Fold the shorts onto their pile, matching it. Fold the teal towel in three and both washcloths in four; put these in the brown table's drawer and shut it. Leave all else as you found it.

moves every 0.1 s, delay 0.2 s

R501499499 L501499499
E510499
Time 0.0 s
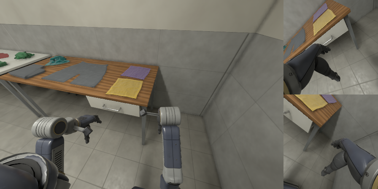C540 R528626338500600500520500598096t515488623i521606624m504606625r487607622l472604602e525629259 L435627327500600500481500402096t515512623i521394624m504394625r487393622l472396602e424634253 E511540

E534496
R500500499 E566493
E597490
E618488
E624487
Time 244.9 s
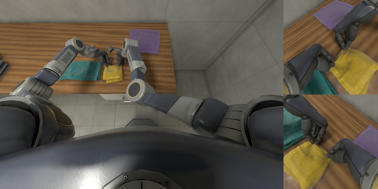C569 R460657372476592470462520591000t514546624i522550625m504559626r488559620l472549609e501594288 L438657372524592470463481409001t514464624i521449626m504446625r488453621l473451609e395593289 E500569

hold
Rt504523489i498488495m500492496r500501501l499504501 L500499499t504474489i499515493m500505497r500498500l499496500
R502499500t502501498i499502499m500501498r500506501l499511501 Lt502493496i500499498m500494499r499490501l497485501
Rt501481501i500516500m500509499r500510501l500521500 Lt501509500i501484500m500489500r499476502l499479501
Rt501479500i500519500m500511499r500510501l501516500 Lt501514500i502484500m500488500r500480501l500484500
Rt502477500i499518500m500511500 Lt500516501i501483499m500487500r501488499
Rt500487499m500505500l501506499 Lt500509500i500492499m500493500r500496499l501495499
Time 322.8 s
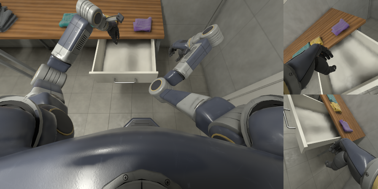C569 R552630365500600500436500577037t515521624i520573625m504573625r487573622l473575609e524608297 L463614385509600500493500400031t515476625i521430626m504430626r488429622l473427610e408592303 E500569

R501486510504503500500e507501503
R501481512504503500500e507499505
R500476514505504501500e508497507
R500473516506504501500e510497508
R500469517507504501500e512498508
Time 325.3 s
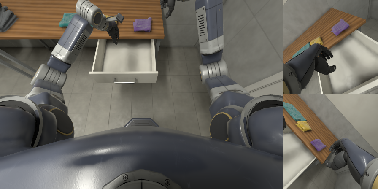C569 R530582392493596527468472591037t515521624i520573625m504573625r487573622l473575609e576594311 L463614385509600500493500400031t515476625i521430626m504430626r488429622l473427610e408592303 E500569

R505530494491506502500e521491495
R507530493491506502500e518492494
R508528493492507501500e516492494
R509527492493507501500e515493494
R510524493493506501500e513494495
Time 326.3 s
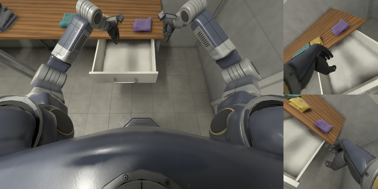C569 R537612385491600501491498600037t515521624i520573625m504573625r487573622l473575609e595587305 L463614385509600500493500400031t515476625i521430626m504430626r488429622l473427610e408592303 E500569

Re501499500
R500500499
hold
hold
hold
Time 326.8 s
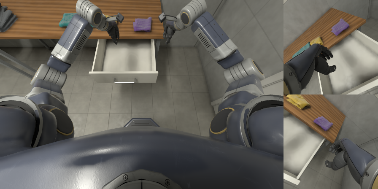C569 R538614385491600499493500600037t515521624i520573625m504573625r487573622l473575609e597585304 L463614385509600500493500400031t515476625i521430626m504430626r488429622l473427610e408592303 E500569

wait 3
R499499499
hold
R500499499
hold
B501501500
B503505500
B506511500
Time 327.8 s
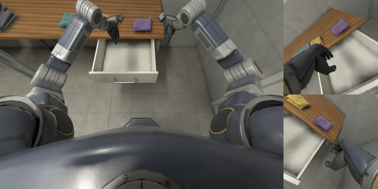C569 R538614385491600499493500600037t515521624i520573625m504573625r487573622l473575609e597585304 L463614385509600500493500400031t515476625i521430626m504430626r488429622l473427610e408592303 E500569

B510517500
B514523500
B517529500
B520534500
B523539500
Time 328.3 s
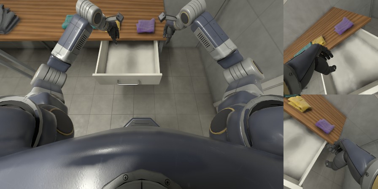C569 R537614385491600499493500600037t515521624i520573625m504573625r487573622l473575609e598585304 L462614385508600500493500400031t515476625i521430626m504430626r488429622l473427610e409592303 E500569

B525544500
R499499499 B527548500
B530551500
B532554500
B533557500
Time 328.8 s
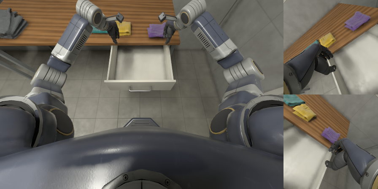C569 R537614385491600499493500600037t515521624i520573625m504573625r487573622l473575609e599585303 L462614385509600500493500400031t515476625i521430626m504430626r488429622l473427610e410592302 E500569

B534559500
B535559500
B536560500
B536560500
B535560500
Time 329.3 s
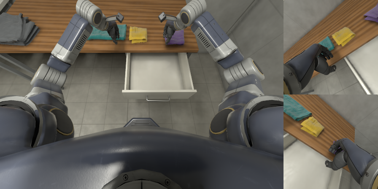C569 R538613385491600499493500600037t515521624i520573625m504573625r487573622l473575609e600585302 L463614385509600500493500400031t515476625i521430626m504430626r488429622l473427610e411592301 E500569

B534558500
B532556500
B531553500
B529550500
B527547500
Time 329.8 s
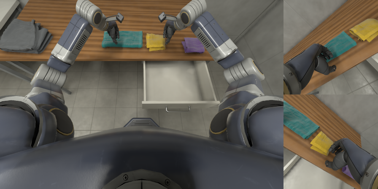C569 R538614384491600499493500600037t515521624i520573625m504573625r487573622l473575609e600585302 L463614385509600500493500400031t515476625i521430626m504430626r488429622l473427610e411592301 E500569

B525543500
B522538500
B519532500
B516527500
B513521500
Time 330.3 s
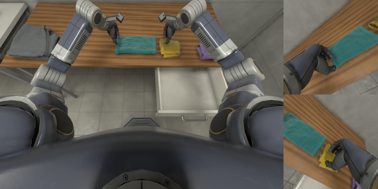C569 R538614384492600499493500600037t515521624i520573625m504573625r487573622l473575609e600585303 L463614385509600500493500400031t515476625i521430626m504430626r488429622l473427610e410592302 E500569

B509515500
B505509500
hold
hold
hold
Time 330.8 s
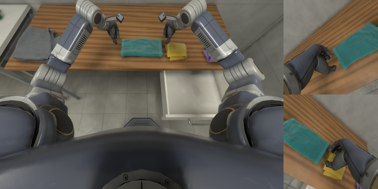C569 R538614384492600499493500600037t515521624i520573625m504573625r487573622l473575609e598585304 L463614385509600500493500400031t515476625i521430626m504430626r488429622l473427610e409592303 E500569

hold
hold
hold
hold
hold
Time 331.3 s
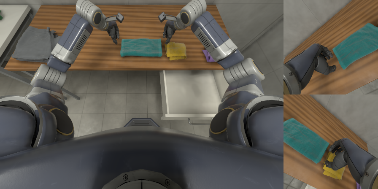C569 R538614385491600499493500600037t515521624i520573625m504573625r487573622l473575609e597585304 L463614385509600500493500400031t515476625i521430626m504430626r488429622l473427610e408592303 E500569

R500500499t500498500i501502500m500501500r500502500l500502500 L501499499
R498502503t500490500i501510500m500510500r500510500l500510500 L503502503t500509500i500491500m500492500r500492500l499492500
R495505507t500483500i500517500m500516500r500514500l500516500 L505504507t500517500i500483500m500485500r500488500l499483500
R493508510r500514500 L507507510t500519500i500481500m500485500r500482500l500482499
R491510512 L509509512m500487500l500489498
R491511512l500502500 L509511512
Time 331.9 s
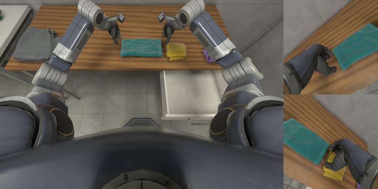C569 R537615387491600499493500600054t515513624i521581625m504581625r487581622l472585609e596586305 L464615387509600500493500400045t515483625i521423626m504423626r488423622l472419610e409592305 E500569

R492511511 L509511511
R492512510 L508512509
R493513509 L508513509
R494514508 L507513508
R493514507 L507513506
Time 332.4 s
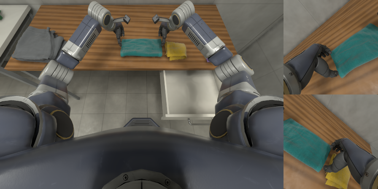C569 R532621393491600499493500600071t515504624i521590625m504589625r487590622l472591609e589586309 L469621393509600499493500400071t515496625i521410626m504410626r488410622l472408608e415592308 E500569

R494514505 L506514505
R494515504e493502503 L506516504
R495517504 L505517504
R495517504 L505517504e506501502
R496517502 L504517502
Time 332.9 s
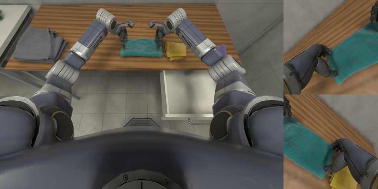C569 R529630398491600499493500600071t515504624i521590625m504589625r487590622l473591609e585588311 L472630398509600499493500400071t515496625i521410626m504410626r488410622l472408608e419594309 E500569

R497517501 L502517501
R498516500 L501516500
R500514499 L501514499
R501510499 L500510499
R500508499 L500508498t500497500i500501500m500501499r500505500l500505501
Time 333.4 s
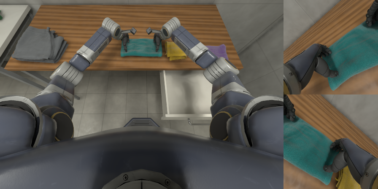C569 R526640399491600499493500600071t515504624i521590625m504589625r487590622l473591609e581592310 L474640399509600499493500400071t515496625i521410626m504410626r488410622l472408608e422596309 E500569

Rm499501501 L500506498t500492500i500503500m500502499
Rr500501500 Lt500487500i500506500m500504499
hold
R501504499t501501501i501500501 Lt500491500m500503500r500504500l500502500
Lt500495500i500503500m500503501r500505500l500504500
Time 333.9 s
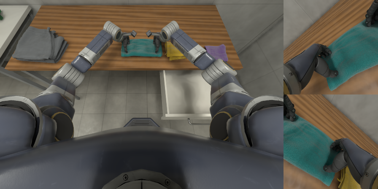C569 R526642400491600500493499600071t515504624i521590625m504589625r487590622l473591609e581593311 L474642400509600500493501400067t515494624i521412626m504412625r488414622l472413609e423597309 E500569

Lt500497500m500503501r500505500l500504500
Lt500498500r500505500l500503500
Rt501500500i500502500r500499500l500499500 Lt500499500m500502500l500502500
Rt500505500i500499500m500498500r500495500l500497500
Rt501511500i500496500m500497500l500497500 Lt500499500l500501500
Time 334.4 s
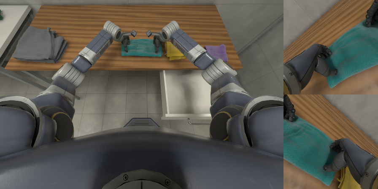C569 R527642400491600500493499600071t515504625i521589626m504589625r487590622l473590609e581593311 L474642400509600500493501400059t515490625i521415626m504416625r488419622l473418609e423597309 E500569

Rt501522499i500490500m500494500 Lt500490500i500505500m500503500l500501500
Rt502533495i500483499m500490499r500496500l499501499 Lt501478497i500511499m500506499
Rt502531494i500482498m500488499r500494500l499499499 Lt502466493i500517498m500510499r500502500
Rt502526492i499481497m500485498r500489500l499493498 L499505499t503467491i500518497m500511498r500505500l500504500
Rt501518493i499482496m500485498r500486500l499490498 Lt502476493i500516497m500512499r500509500l500508500
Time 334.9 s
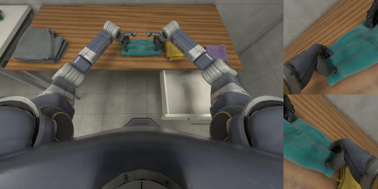C569 R527642400491600500493499600038t516527623i521579626m504582624r488585622l473583611e581593311 L474642400509600500493501400044t515480624i521422625m504420624r488420622l473419609e423597309 E500569

Rt500513495i500484496m500486498r500487500l499489498 Lt501485495i499515497m500512499r500510500l500510500
Rt500512496i500486497m500489499r500490500l500493499 Lt501488496i499515497m500510499r500509500l500508500
Rt500513496i500486497m500490499r500493500l500494500 Lt501487495i499516496m500510498r500507500l500507500
Rt500514495i499486497r500494500 Lt502485494i500516496m500509498r500506500l500505500
Rt500515494i499484496m500490498r500494500l500496500 Lt502484493i500516495m500509498r500505500l500505500
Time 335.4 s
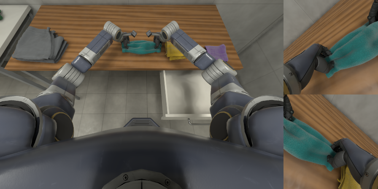C569 R527642400491600500493499600012t518541619i521568624m504568624r488569622l473569609e581593310 L474642400509600501493501400013t516460620i521432625m504432624r488431622l473430609e423597309 E500569

Rt500516493i500483495m500490497r500494500l500497500 Lr500505500
Ri500483495m500489497l500497500 Lt502483493i499517495m501509498l500503500
Rt500517493i500483495r500495499l500497500 Lt501482493r500504499
Rt500518492 Lm500509497r500504499
L499503497i500518495m500509497r500504499l500502500
Ri499483495m501490497r500496499l500499500 Lt502481492m500510497r500505499
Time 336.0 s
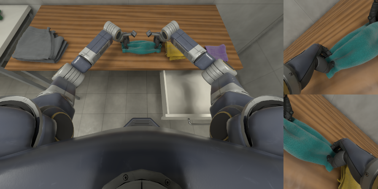C569 R526642400491600500493499600011t518540620i521567625m504565625r487564622l472563609e581593310 L474642400509600501493501400011t517460621i521433625m504435625r488436622l473437609e423597309 E500569

hold
R501504497t500519492i500482495 Lt501480491i499518494m501510497l500501500
Ri500482494m500489496r500496499l500499500 Lt501479491i499519494m500510497r500504499l500502500
hold
Rt500520491i499481494r501496499l500499500 Lm500511497r500504500
Rm500489496l500499500 Lt501478490i499519493m501511496r500505500
Ll500501500
Li499519493
Rm501489496r500496500 Lm500511496r500507497
Rt500521491 L499503498
Lt501477490
Rm500489496l500499500
R501504498r501493497 Li499520493
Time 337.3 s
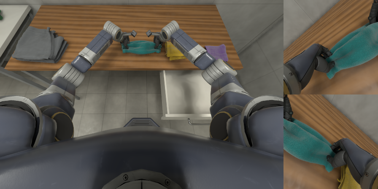C569 R526642400491600500493499600010t518540621i521566626m504564625r487561623l472560609e581593310 L474642400509600501493501400010t517461622i521435626m504437625r487441622l473441609e423597309 E500569

Ri499480493m500488496 Lm501511496l500501500
hold
Rr500495498 Lt501476489
Rt501522490
R502504497
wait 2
R502503498
R502500498 L499499498
R502495498 L499494497
R501489497 L499489497m500511496
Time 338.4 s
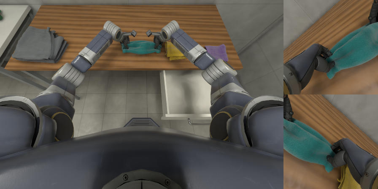C569 R526642400491600500492499600010t518540621i520566626m503563626r487558622l472559609e581593310 L474642400509600500493501400010t517461622i522435626m504437626r487442622l473442609e423597309 E500569

R501483497l500499500 L499483497
R501481497m501489496e504490503 L500480497l499501500
R500481496 L500481497i498520493
R500481495 L500482496
R500482495i500480493 L499482495
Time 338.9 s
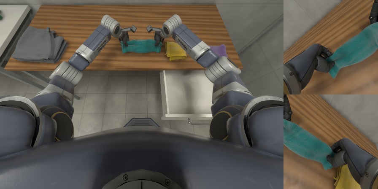C569 R527635399491600499493500600009t518540622i520566626m503562626r487558621l472558609e582590311 L474635399509600500493500400009t517461622i522435626m504438626r487443621l473442609e421595309 E500569

R500484495t501523489 L499484494i500521493m501511496e495492503
R500486495 L499486494
R501489495 L500489495t502475488
R501492496 L500492497t502474488m501511495l500501500
R500495498 L500495498i498521492
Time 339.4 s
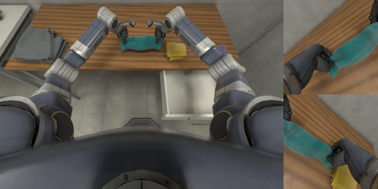C569 R526626396491600499493500600009t518540622i520566626m503562626r487557621l472558609e585587311 L474626396509600500493500400009t517461622i522436626m504438626r487443621l472443609e419592310 E500569

Lm501512495
hold
hold
hold
hold
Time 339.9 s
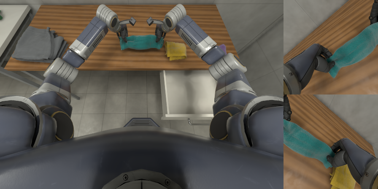C569 R526625396491600499493500600009t518540622i520566626m503562626r487557621l472558609e585587311 L474625396509600500493500400009t517461622i521436626m504439626r487443621l472444609e419592310 E500569

hold
R500497495 L500497495
R500494492 L500495492
R501492488 L500492488
R501490486 L499490486
R500489485e507497497 L500489485
R500489485e507496498 L500489485
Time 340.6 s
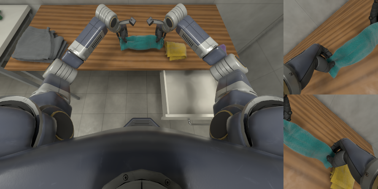C569 R526623393491600499493500600009t518540622i520566626m503562626r487557621l472558609e587587310 L474623393509600500493500400009t517461622i521436626m504439626r487443621l472444609e417592309 E500569

R501490485 L499490485
R500490485 L500490485
R500492488 L500492488
R500495492 L499495492
R500497496
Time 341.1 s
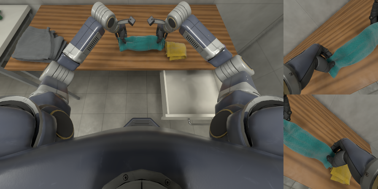C569 R527617385491600499493500600009t518540622i520566626m503562626r487557621l472558609e591586308 L474617385509600500493501400009t517461622i521436626m504439626r487443621l472444609e414593307 E500569

L500499499
hold
hold
hold
hold
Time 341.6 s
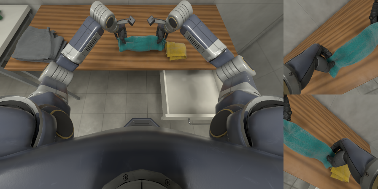C569 R526616383491600499493500600009t518540622i520566626m503562626r487557621l472558609e591586308 L474616383509600500493500400009t517461622i521436626m504439626r487443621l472444609e414593307 E500569

B500499500
B499494500
B497485500
B495474500
B493465500
B491458500
B489451500
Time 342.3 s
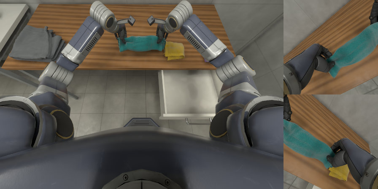C569 R527616383492600499493500600009t518540622i520566626m503562626r487557621l472558609e593586307 L475616383509600499493500400009t517461623i521436626m504439626r487443621l472444609e415593306 E500569

B489445500
B488441500
L501499499 B487438500
B487435499
B487435499
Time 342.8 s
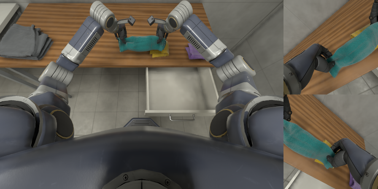C569 R527616383491600499493500600009t518540622i520566626m503562626r487557621l472558609e592586308 L474616383509600500493500400009t517461622i521436626m504439626r487443621l472444609e414593307 E500569

B487436500
B488439500
B488443500
B489448500
B491454500
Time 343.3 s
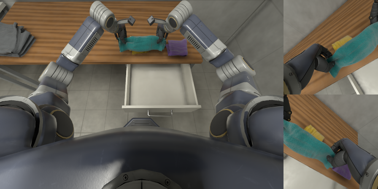C569 R526616383491600499493500600009t518540622i520566626m503562626r487557621l472558609e591586308 L474616383509600500493500400009t517461622i521436626m504439626r487443621l472444609e413593307 E500569

B492461500
B494469500
B496478500
B497488500
hold
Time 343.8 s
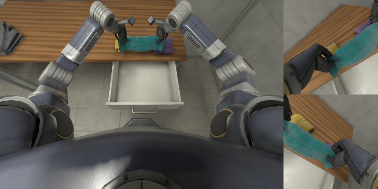C569 R526616383491600499493500600009t518540622i520566626m503562626r487557621l472558609e590586308 L474616384508600500493500400009t517461622i521436626m504439626r487443621l472444609e412593307 E500569

hold
hold
hold
hold
hold
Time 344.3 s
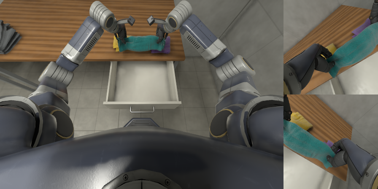C569 R527616383491600499493500600009t518540622i520566626m503562626r487557621l472558609e592586308 L474616383509600500493500400009t517461622i521436626m504439626r487443621l472444609e414593307 E500569

hold
hold
R500500490 L500500490
R501500480 L501501480
R502502472 L501502472
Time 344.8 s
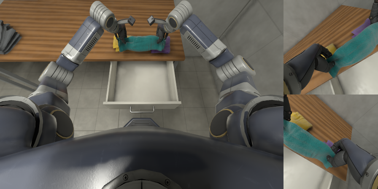C569 R526616383491600499493500600009t518540622i520566626m503562626r487557621l472558609e591586308 L474616383509600500493500400009t517461622i521436626m504439626r487443621l472444609e414593307 E500569

R502504468 L501504468
R502507469e510510486 L501507469
R501509472m501489495e509509487 L501509472e494511486
R501511476 L500512476e495510486
R501514479 L500515479
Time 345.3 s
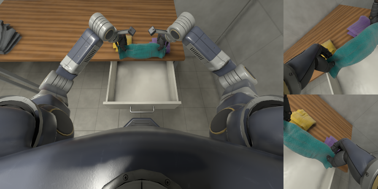C569 R527618369491600500493500600009t518540622i520566626m503562626r487557621l472558609e596592301 L475618369509600500493501400009t517461622i521436626m504439626r487443621l472444609e410599300 E500569

R500520481 L500520481
R500525483 L500525483
R500529486 L500528485
R500531488e501514483 L499530488e500515479
R500531492 L499531493e500512482
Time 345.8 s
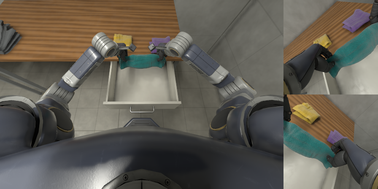C569 R527628358491600499493500600009t518540622i520566626m504562626r487557621l472558609e599600292 L475629358509600500493500400009t517461622i521436626m504439626r487443621l472444609e409608290 E500569

R501530497 L500531497e503511485
R501530501 L500531500e504510487
R500530502 L499530502
R500530503 L499529504
R501529505 L500529505
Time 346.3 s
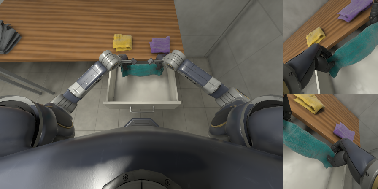C569 R527646355491600499493500600009t518540622i520566626m504562626r487557621l472558609e598607284 L475646355509600499493500400009t517461622i520436626m504439626r487443621l472444609e410615280 E500569

R501527509 L500528509
R500526513e493502505 L500527513
R500526514e493501507 L499526513
R500526512e491503505 L499526512
R500524508e491504503 L500524508
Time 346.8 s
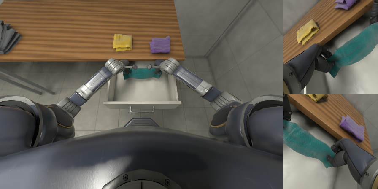C569 R527662360491600499493500600009t518540622i520566626m504562626r487557621l472558609e594611283 L475662360509600499493500400009t517461623i520436626m504439626r487443621l472444609e413618278 E500569

R500521505 L500521505
R500517502 L499517502
R500512500 L499512501
R500506500 L500506500
hold
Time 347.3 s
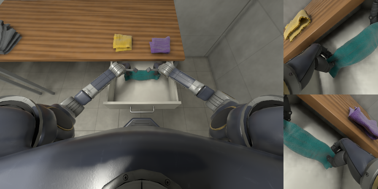C569 R527676364491600499493500600009t518540622i520566626m504562626r487557621l472558609e590613284 L475676364509600499493500400009t517461623i520436626m504439626r487443621l472444609e416619279 E500569

hold
hold
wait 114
R501497499503500500500 L499497499502500500500
R501495499505500500500 L499495499505500500500e498502494
R500493499508500500500 L500493499508500500500e499504490
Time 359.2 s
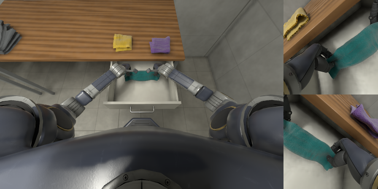C569 R527677364491600499493500600009t518540622i520566626m504562626r487557621l472558609e590614284 L475677364509600500493500400009t517461623i520436626m504439626r487443621l472444609e417619279 E500569

R500492499510501500500 L500492500510500500500
R500492500510501500500 L500492500510499500500
R500493501510500500500 L500493500510499500500
R500495501510500500500e497508485 L500494501511500500500l500501500
R500496501510500500500 L499496502510500500500
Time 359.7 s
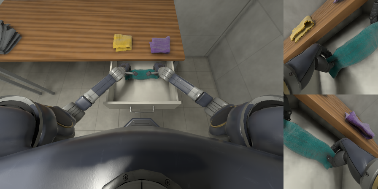C569 R527674365491599514493486599009t518540621i519566626m504562626r487557621l472558609e589618276 L475674365509599514493514401009t517461622i520436626m504439626r487443621l472444609e417622272 E500569

R500496502510500500500 L500497502509500500500
R500497502509500500500 L500498502508500500500
R500499501506500500500i501479493 L500498501507500500500
R500499501504500500500t500522490 L500499500505500500500t501475488
R500499500503501500500
